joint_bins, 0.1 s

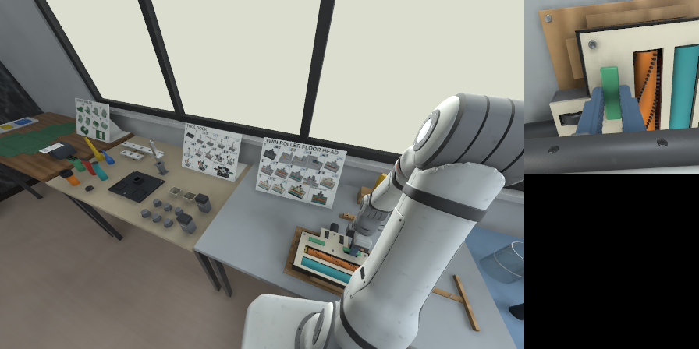R joints 24 22 136 -6 30 87, 358 -147 75, -14 0 -99, -95 28 13, 17. Torso joints 496. Base. Camera 7 160 735, 74 9 -66, 12 -99 0

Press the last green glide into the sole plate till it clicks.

128 129 128 127 127 127 0 128 128 128 128
